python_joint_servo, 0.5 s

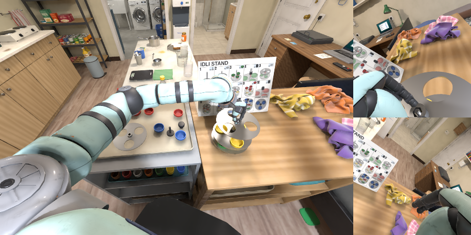R joints 15 138 13 92 156 -85 41, 393 -368 529, 0 0 -100, 100 0 0, 81, tips 13 -10 103, 18 89 104, 3 89 105. L joints 74 29 -62 87 81 -65 62, 519 -70 162, -15 -27 -95, -84 54 -1, 8, tips 14 -24 104, 13 -53 105, 6 -37 53. Torso joints 310. Base. Head 22 45. Camera 100 29 578, 61 26 -74, 37 -93 -2
right.servo_j([0.269, 2.411, 0.222, 1.613, 2.725, -1.488, 0.716])
right.gripper.move(0.081)
right.move_thumb(0.013, -0.010, 0.103)
right.move_index(0.018, 0.089, 0.104)
right.move_middle(0.003, 0.089, 0.105)
left.servo_j([1.286, 0.514, -1.079, 1.512, 1.421, -1.131, 1.080])
left.gripper.move(0.008)
left.move_thumb(0.014, -0.024, 0.104)
left.move_index(0.013, -0.053, 0.105)
left.move_middle(0.006, -0.037, 0.053)
torso.move(0.310)
base.move(0.000, 0.000, 0.000)
head.move(0.378, 0.782)

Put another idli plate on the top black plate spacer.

left.servo_j([1.282, 0.511, -1.080, 1.510, 1.416, -1.127, 1.078])
left.gripper.move(0.000)
left.move_thumb(0.014, -0.040, 0.099)
left.move_index(0.015, -0.038, 0.100)
left.move_middle(0.006, -0.037, 0.054)
